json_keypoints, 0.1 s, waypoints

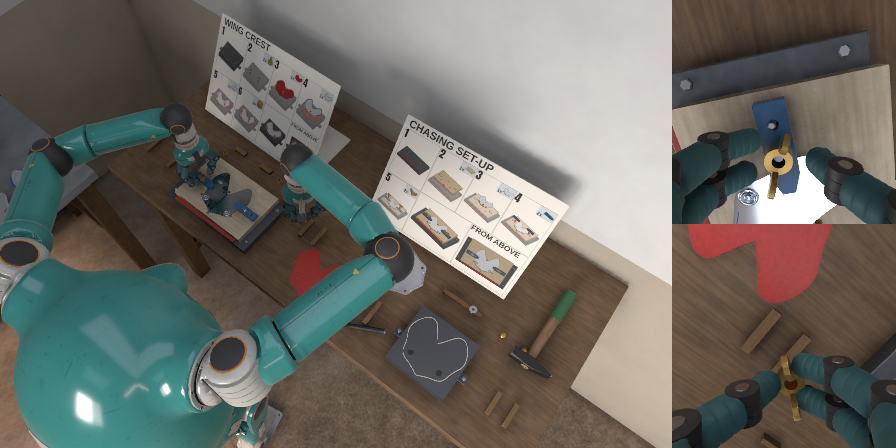R 470 -146 119, 0 0 -100, -46 89 0, 7, tips 0 -11 145, 12 13 146, -12 14 146. L 499 179 72, 0 -1 -100, 86 -50 1, 28, tips 0 22 145, 12 -22 146, -12 -24 146. Base. Camera -73 -484 1266, 42 20 -88, 39 -92 -2
{"right": {"points": [469.8, -145.6, 239.2, 476.1, -158.1, 119.3, 463.7, -134.0, 119.2], "thumb": [0.0, -10.6, 144.9], "index": [11.5, 13.0, 146.0], "middle": [-11.5, 14.2, 146.0]}, "left": {"points": [498.8, 180.5, 192.1, 520.1, 167.0, 72.3, 478.3, 191.4, 71.9], "thumb": [0.0, 22.3, 145.3], "index": [11.5, -21.8, 146.0], "middle": [-11.5, -24.4, 145.8]}, "base": [0.0, 0.0, 0.000]}

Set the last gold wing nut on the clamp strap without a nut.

{"right": {"points": [463.0, -30.0, 239.2, 469.7, -37.0, 119.2, 457.3, -21.3, 119.2], "thumb": [0.0, 0.8, 139.6], "index": [11.5, 5.9, 143.6], "middle": [-11.5, 3.9, 142.1]}, "left": {"points": [498.3, 181.3, 193.1, 519.8, 167.7, 73.3, 477.9, 192.1, 72.8], "thumb": [0.0, 23.4, 145.5], "index": [11.5, -21.8, 147.0], "middle": [-11.5, -22.6, 146.7]}, "base": [0.0, 0.2, -0.001]}
